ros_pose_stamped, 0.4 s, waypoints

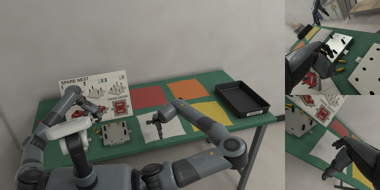R 501 -265 922, 0 0 -100, 99 17 0, 96, tips 17 -13 122, 29 106 123, 6 107 125, -18 107 121. L 627 111 893, -4 2 -100, 16 99 1, 9, tips 17 -28 107, 26 -65 109, 6 -44 75, -13 -40 67. Base. Camera -386 -205 1778, 82 1 -58, -2 -100 -6
right_pose: {position: {x: 0.5013, y: -0.2648, z: 0.9216}, orientation: {x: 0.645, y: 0.764, z: -0.002, w: 0.001}}
right_gripper: {position: 0.0960}
right_thumb: {thumb_x: 0.0168, thumb_y: -0.0127, thumb_z: 0.1219}
right_index: {index_x: 0.0291, index_y: 0.1060, index_z: 0.1235}
right_middle: {middle_x: 0.0056, middle_y: 0.1070, middle_z: 0.1246}
right_ring: {ring_x: -0.0180, ring_y: 0.1068, ring_z: 0.1211}
left_pose: {position: {x: 0.6273, y: 0.1110, z: 0.8930}, orientation: {x: -0.080, y: -0.997, z: -0.006, w: 0.022}}
left_gripper: {position: 0.0093}
left_thumb: {thumb_x: 0.0172, thumb_y: -0.0285, thumb_z: 0.1075}
left_index: {index_x: 0.0256, index_y: -0.0646, index_z: 0.1086}
left_middle: {middle_x: 0.0056, middle_y: -0.0438, middle_z: 0.0751}
left_ring: {ring_x: -0.0131, ring_y: -0.0402, ring_z: 0.0669}
base: {forward: 0.0000, left: 0.0000, turn_left: 0.000}

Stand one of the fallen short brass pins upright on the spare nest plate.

right_pose: {position: {x: 0.5013, y: -0.2649, z: 0.9215}, orientation: {x: 0.645, y: 0.764, z: -0.002, w: 0.000}}
left_pose: {position: {x: 0.6411, y: 0.1179, z: 0.8285}, orientation: {x: -0.050, y: -0.995, z: -0.023, w: 0.087}}
left_thumb: {thumb_x: 0.0177, thumb_y: -0.0285, thumb_z: 0.1072}
left_index: {index_x: 0.0255, index_y: -0.0650, index_z: 0.1087}
left_middle: {middle_x: 0.0056, middle_y: -0.0439, middle_z: 0.0748}
left_ring: {ring_x: -0.0131, ring_y: -0.0399, ring_z: 0.0672}
base: {forward: 0.0001, left: 0.0000, turn_left: 0.000}
